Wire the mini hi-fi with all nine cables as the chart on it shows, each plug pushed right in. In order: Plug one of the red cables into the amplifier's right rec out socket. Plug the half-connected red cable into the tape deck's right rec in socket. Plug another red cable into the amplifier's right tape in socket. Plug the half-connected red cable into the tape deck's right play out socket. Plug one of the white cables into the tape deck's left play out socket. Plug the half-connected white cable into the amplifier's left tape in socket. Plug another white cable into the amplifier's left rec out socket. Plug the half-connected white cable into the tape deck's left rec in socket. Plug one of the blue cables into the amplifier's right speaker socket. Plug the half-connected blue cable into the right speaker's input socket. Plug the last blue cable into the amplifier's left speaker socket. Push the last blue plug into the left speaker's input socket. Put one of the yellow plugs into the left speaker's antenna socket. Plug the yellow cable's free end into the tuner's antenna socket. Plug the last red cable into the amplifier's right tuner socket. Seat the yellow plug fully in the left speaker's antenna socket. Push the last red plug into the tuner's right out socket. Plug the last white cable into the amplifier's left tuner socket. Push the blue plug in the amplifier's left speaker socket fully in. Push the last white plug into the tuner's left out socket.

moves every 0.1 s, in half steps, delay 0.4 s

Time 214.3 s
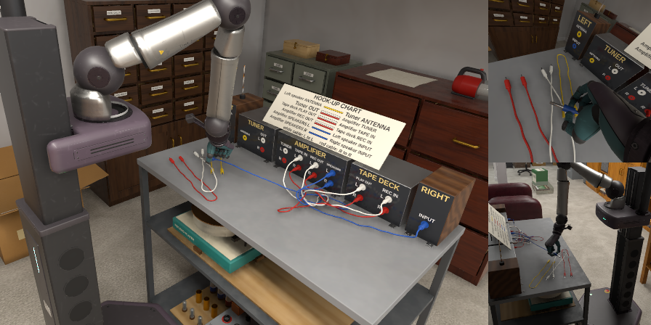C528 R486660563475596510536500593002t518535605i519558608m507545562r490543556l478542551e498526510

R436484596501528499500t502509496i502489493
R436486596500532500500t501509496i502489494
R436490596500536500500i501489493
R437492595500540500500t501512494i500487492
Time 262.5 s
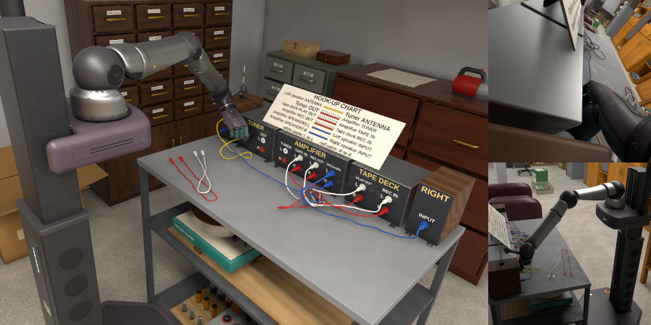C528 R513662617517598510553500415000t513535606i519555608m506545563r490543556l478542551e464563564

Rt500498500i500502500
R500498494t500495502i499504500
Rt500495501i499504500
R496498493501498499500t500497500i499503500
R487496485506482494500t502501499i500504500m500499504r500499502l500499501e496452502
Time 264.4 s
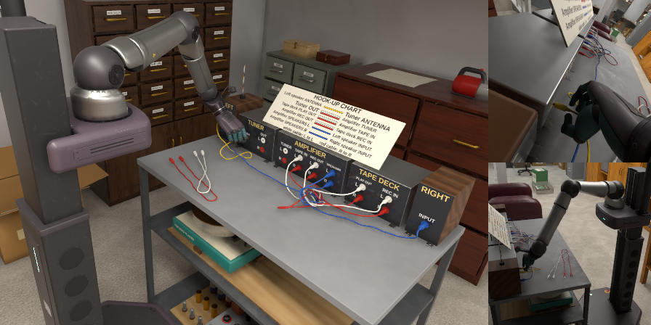C528 R510662614521596520569500427006t517532606i518562608m506544574r490540566l478540559e462549564

Rt501506496i501492495m500500499
R501498499t503519489i504483487m500500497r500500497l501500498
R504498501t504528480i506477479m500500497
R507496504t504527480i506477479m500500497r500500497l501500497
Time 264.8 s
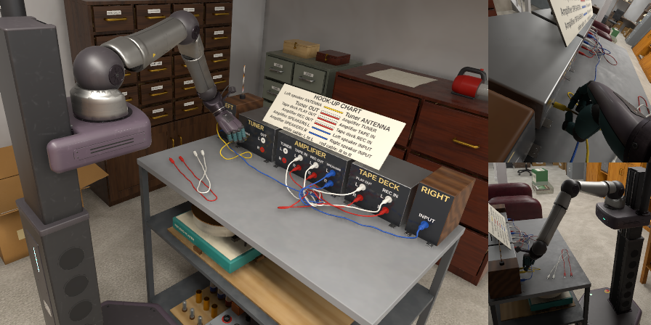C528 R509662614521596520569500427000t517536607i519555609m506544574r490540566l478540559e462548564

R512494511500500500500i506476479m500500497r500500497
R519494518t505526480m500500497l500500498
R523492522t505526480m500500497r500500497l500500498
R524494521m500500497l500501498
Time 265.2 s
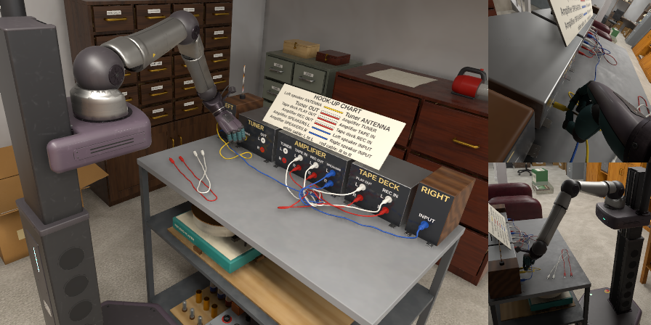C528 R509662614520596520569500427000t517537605i519551607m506544571r490540563l479540558e462548564

R524492521m500500497r500501497l500501498
hold
Rt507526481i507474478m500501497r500501498l500501498
hold
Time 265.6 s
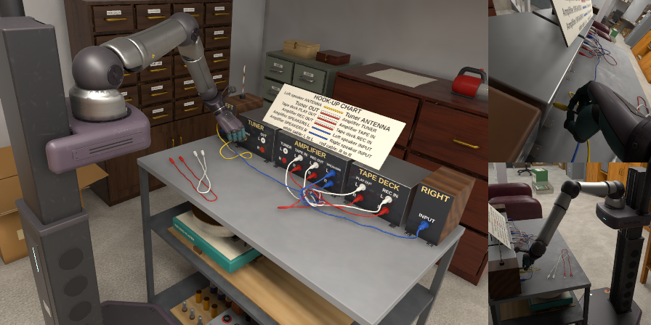C528 R510662614520596519568500427000t516539604i519552607m507544568r490540560l479540555e462550564

hold
R517490519i507473476r499501499
R520488522
R522490524
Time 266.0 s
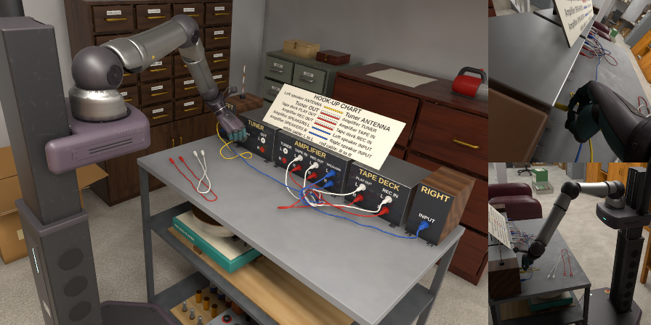C528 R510662615520596519568500427000t514539605i519553608m507544564r490541558l478541552e462551564

hold
R524490521
hold
hold
R523486519
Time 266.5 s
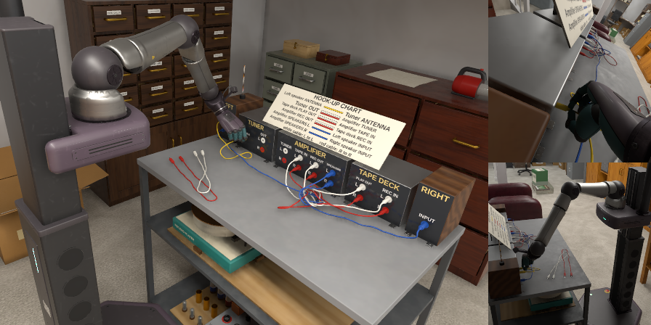C528 R510662615520596519568500427000t514540605i519554608m507545563r490542556l478542552e462552564

hold
R520488519
hold
hold
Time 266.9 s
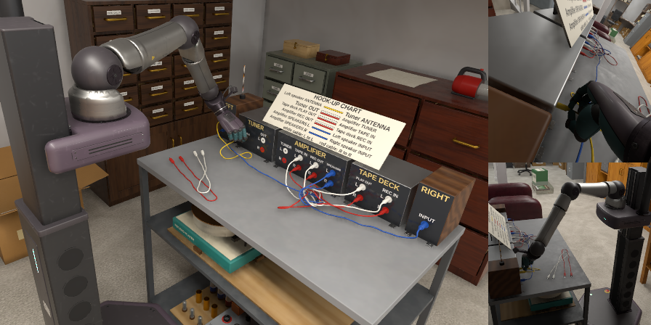C528 R511663615520596519568500427000t514541605i519554608m507545563r490542556l478542552e463552564

R511492508i507473477r500501499l500500499
R501496499t507517488i505480485m500500502r500500501l501499501
R501498496t504503498i501497496m500499506r500499503l501499504
R500498497t503490502i499511500m500499510r500498508l500499505
R500498497t503488503i498513500r500499505l500499504
R498496496t502487503i498512501m499500505
R496490493t500495500i499504500r500500502l500500502
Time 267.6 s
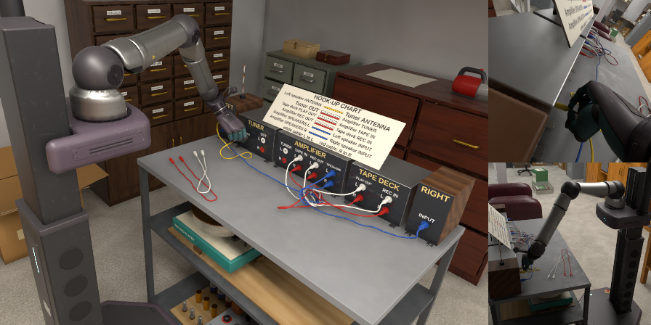C528 R511663615521596520568500427000t514540605i519553608m507545563r490542556l478541551e462551564

R496482493t500500499m500500501
R486466486500498497500r500500502l500500502
R474448475500494494500i500499500r500500502l501500501
R450430460501486487500e453404494
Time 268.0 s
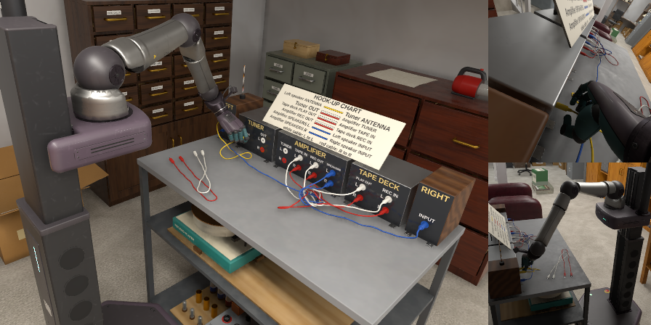C528 R511663615521596520569500427013t518527608i517567608m506544574r490541563l478540557e463550564

R427420444501478482500l501499501
R405422428501468473500
R394432417502462469500
R389450413504452470500
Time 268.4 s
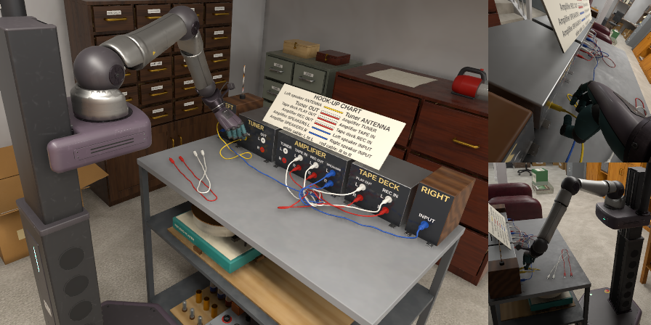C528 R508657613522595520570499429012t518528607i517566608m506543574r490540565l478540559e461545563

R389466413502444477500
R394484417500436486500
R401498421496432493500
R409512427492428500500
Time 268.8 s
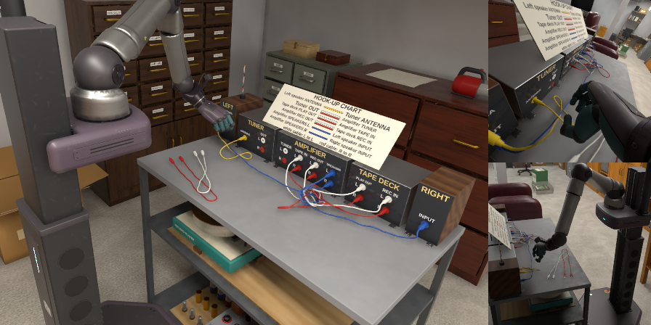C528 R494645603531591526581489442011t518528607i517566608m506543574r490540566l479539560e448527562

R417522434489428503500
R422528439485428505500
R424534444482428505500
R428538448482430505500
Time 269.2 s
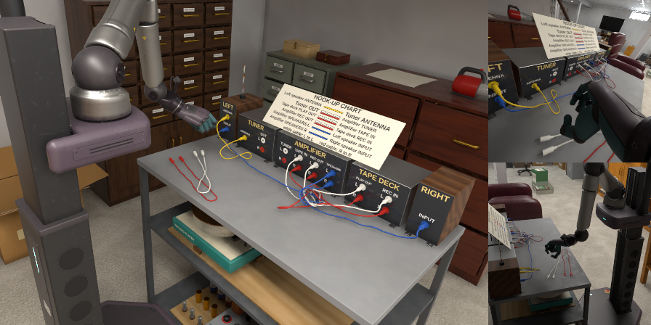C528 R477643591528589537594481473011t518528607i517566608m506543574r490540566l479539560e432518561

R434540453483434503500
R444538460484444502500
R454534467487454502500
R468528478492468500500
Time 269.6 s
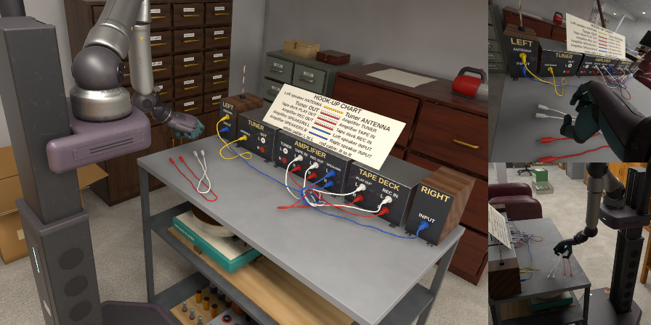C528 R464647582512592537598482513011t518528607i517566608m506543574r490540566l479539560e428518562

R480524483494480500500
hold
hold
hold
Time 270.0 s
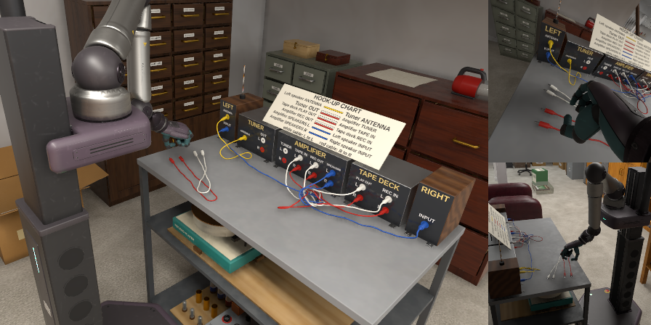C528 R455654576501595530589486543011t518528607i517566608m506543574r490540566l479539560e428524565

hold
R495500509
R488504521
R477516539
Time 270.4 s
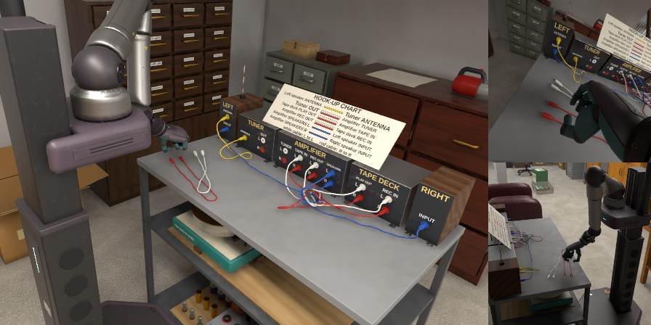C528 R453656574499596529586486548011t518528607i517566608m506543574r490540566l479539560e428527567

R471532544
R475556537
R485574522e484578529
R493576510e489582529
R499568501
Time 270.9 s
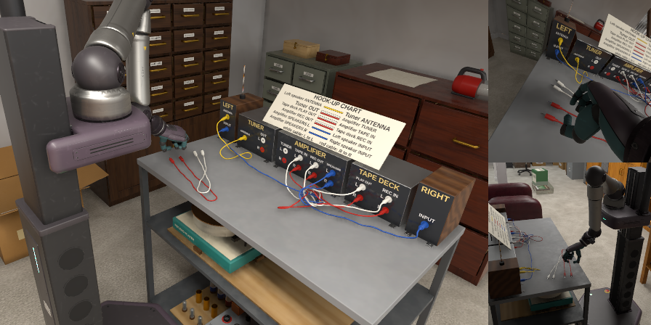C528 R452657577499596529586486548011t518528607i517566608m506543574r490540566l479539560e427527567

R499548499
R500532497
hold
hold
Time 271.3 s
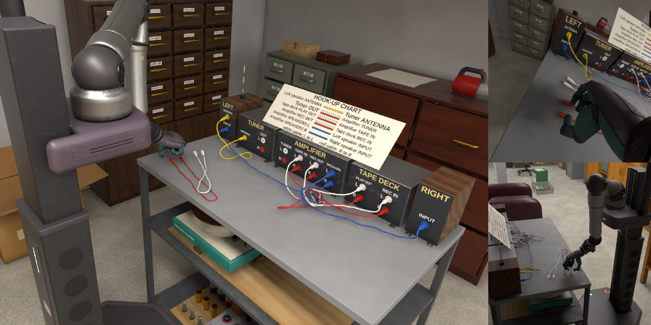C528 R449665582499596529586486548011t518528607i517566608m506543574r490540566l479539560e424537571

hold
hold
hold
R500506497500500503500t500504500i501495500
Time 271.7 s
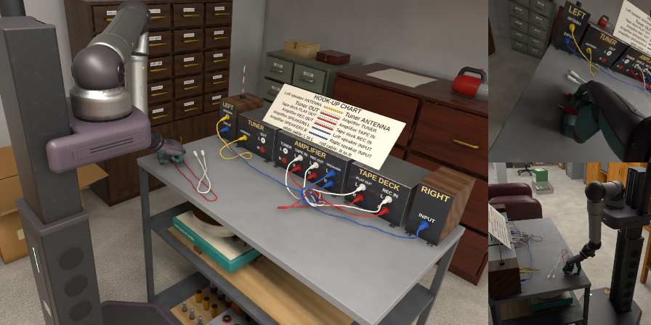C528 R449673583499596529586486548011t518529606i517566608m506543574r490540566l479539560e424544573

R500508497499500504500
R501508499497500506500
R501506499496500507500t499502501i500496500
Ri500495500
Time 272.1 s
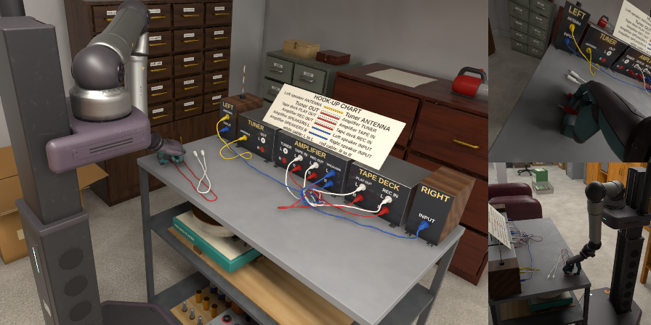C528 R449673583499596529586486548011t518529606i517566608m506543574r490540566l479539560e424544573

Rt499502501
R503504497t499501502i500501500
Rt500503499i501495497m500500499r500500499l500500499
Rt501509496i503489493m500500497r500500497l500500497
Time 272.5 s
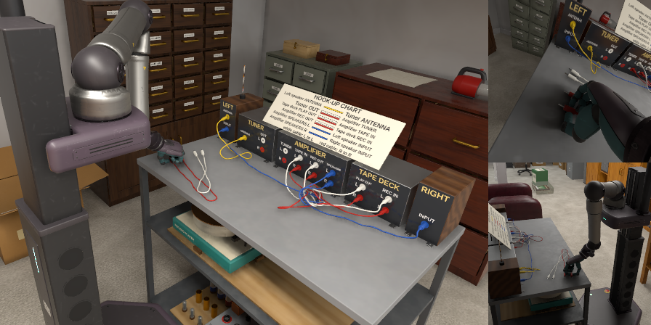C528 R448674582496596528587490548003t518534605i518559608m506543574r490540566l479539560e425544573

Rt501513493i503485491l501500497
R501496499m500500497r500500497
R501490499t501515493i501485492m500500497r500500497l501501497
R503484497m500500497
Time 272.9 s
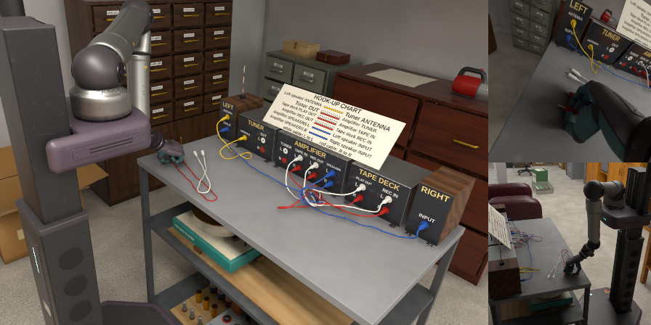C528 R448674582495596527587491548000t518535604i519557607m506544573r490540565l479539559e426543572

R504474496500502500500t501511495i502489494m500500497r500500497l500500498
R514458494500508500500t500506497i501494497m500500497r500501497l500500498
R528442491500518500500m500500497l500500498
R552434486500534503500m500500497r500501497l500501498
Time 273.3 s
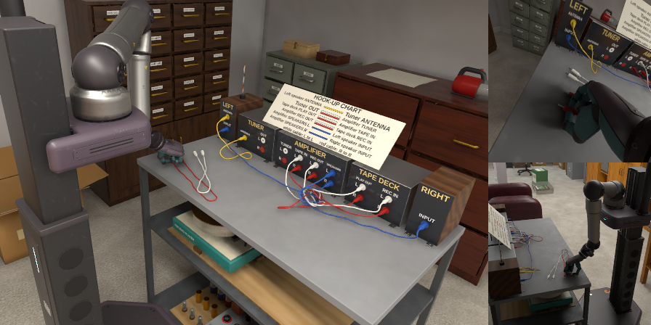C528 R448674582495596527587491548000t518536605i519556607m507544569r490540561l479540555e426543572

R576432481500550503500t501506497
R594440477500564503500m500501498r500501498l500501499
R604450475500570503500
R610460475499572504500t501507496m500501499r499502499l500501499
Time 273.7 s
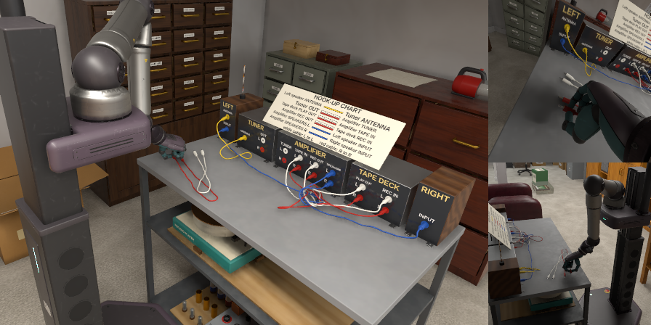C528 R451667582497596527590491544000t518535605i519556608m507544565r490541558l479540553e427537571

R613468475499574504500t501509495i502492495
R618474475502572504500t500507496i501493496
R624480472502570504500t500506497i501494497
R632486472502568504500
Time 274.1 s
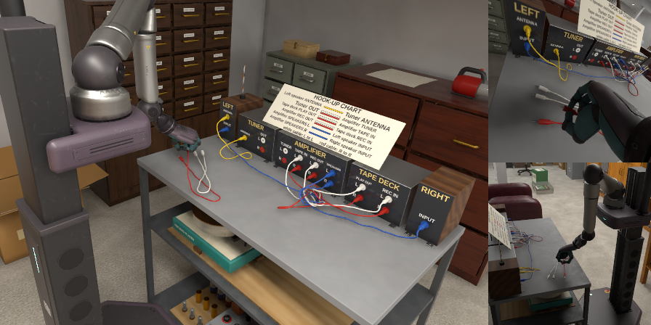C528 R466658579504596527599492512000t518535605i519556608m507545563r490542556l478541551e431525566

R639492470502564504500
R646500469502558504500
R651510467502552504500t501507497
R655520468503544506500
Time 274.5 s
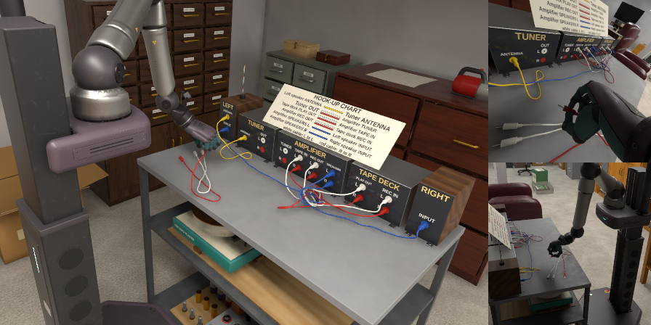C528 R486654575512596524596495473000t518535605i519556608m507545563r490543556l478542551e436521562

R656526473504538504500
R650536483503532503500
R637540496503526503500e598570470
R615544507501518501500
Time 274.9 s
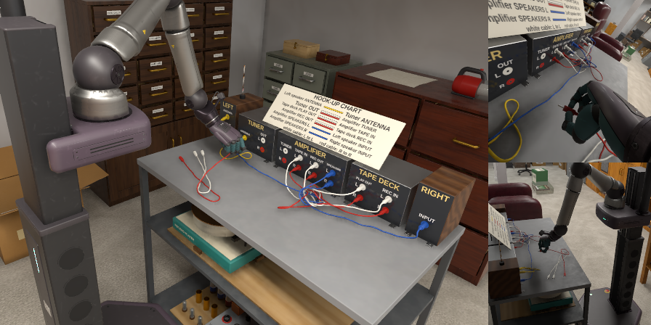C528 R509655570517597520583497444000t518535605i519556608m507545563r490543556l478542551e451522559

R589542517503512500500t501508496
R558534517t501507497
R536522515
R517512508
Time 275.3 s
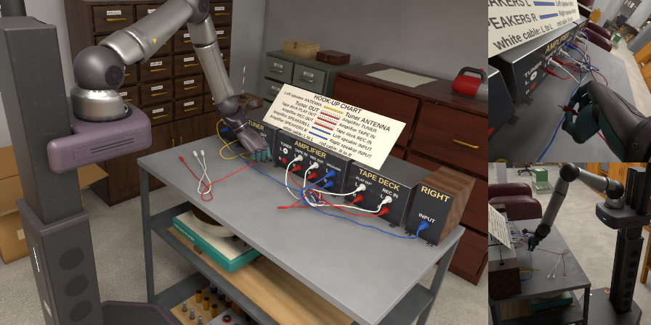C528 R532660568518597518572500430000t518535605i519556608m507545563r490543556l478542551e469531553

R507504504500500500500
hold
hold
hold
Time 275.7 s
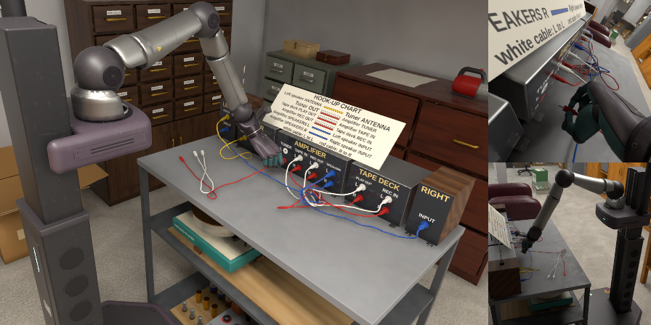C528 R542666571519597518569500428000t518535606i519556608m507545563r490543556l478542551e477540551

hold
R509500505
R517500514499500501500
R524500521497500503500
R527498523496502504500
R524498521
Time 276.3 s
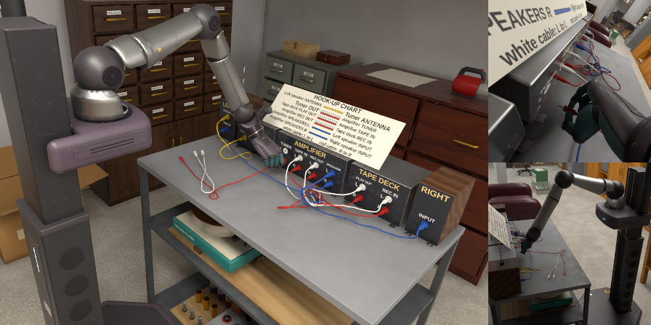C528 R543666572519597518569500428000t518535606i519556608m507545563r490543556l478542551e478541551

R520498517
R516498515
R516498512
hold
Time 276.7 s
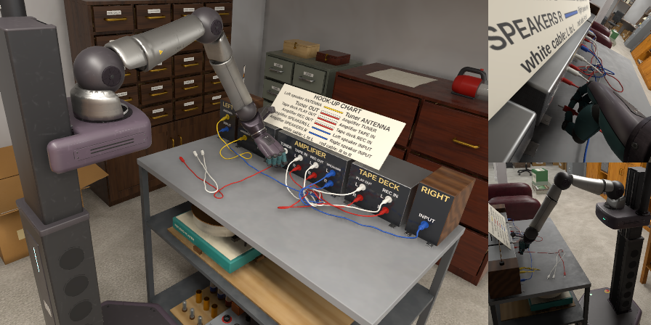C528 R546667575517597516569500428000t518535606i519556608m507545563r490543556l478542551e480544550

hold
R503498503t501509495i501493496
Rt502510494i502491495
Rt502512493i502490494
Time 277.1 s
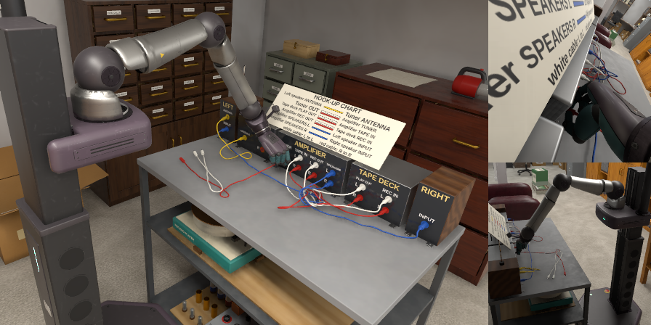C528 R549666577517597516568500427000t518535606i519556608m507545563r490543556l478542551e482547549

Rt502513492i502488493
R503496503t503517489i503485490
R506496508t504520487i503482487
R507494515t503522486i501479486
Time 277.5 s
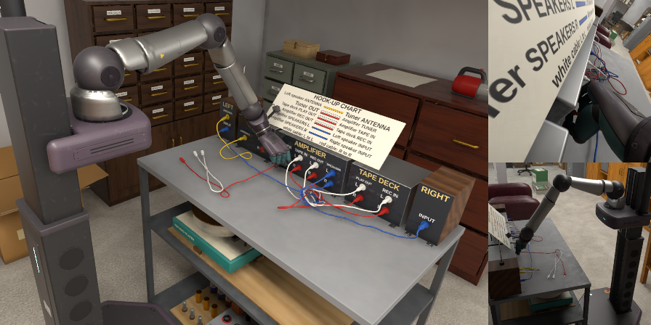C528 R549667578517597515568500427000t517535605i519556608m507545563r490543556l478542551e482547549

R510494515
R514494517t504522485
R514494517
R513496515
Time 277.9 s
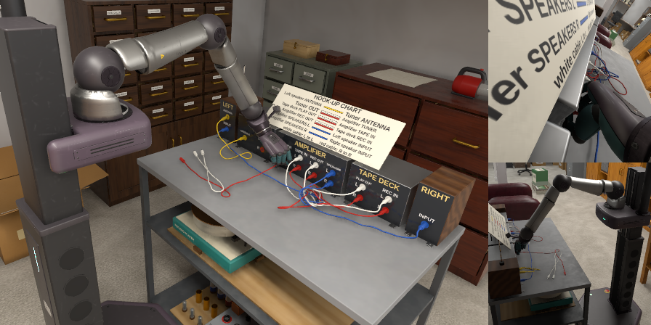C528 R550667578517597515568500427000t517536605i520556608m507545563r490543556l478542551e483548549

R510496513
hold
hold
Rt504521487i505479484
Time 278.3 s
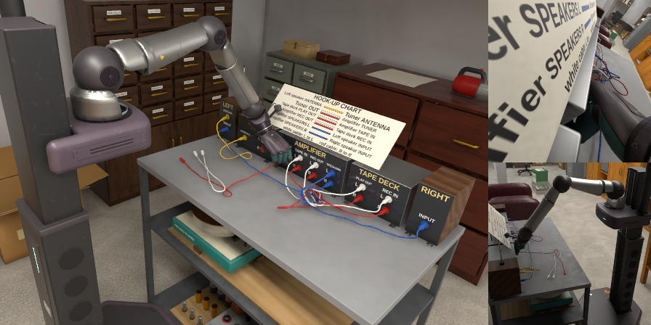C528 R551666580517597515568500427000t517536606i519556608m507545563r490543556l478542551e483549549

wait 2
R503498503t504516491i504483489
R500498497t501506497i501494497
R498500496t500499500i500501500
Rt500497500i499503500
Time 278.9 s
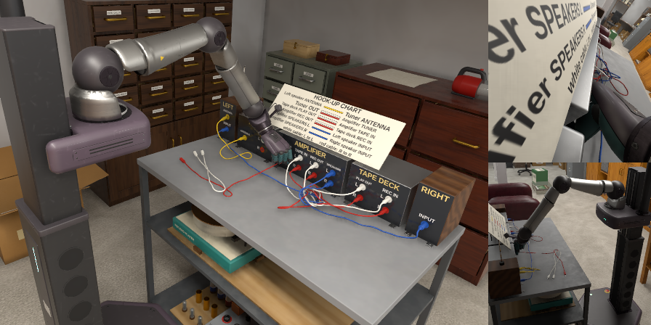C528 R551666580517597515568500427000t515537605i518556608m507545563r490543556l478542551e483550549

Rt500495500i499505500
R494500492t501494502i499506499m500499505r500498504l500499504
R480498478504498496500t502496501m500499506r500499504l500499503
R465496464508498491500t502500500i500502499m500500506r500498507l501498505e469462518
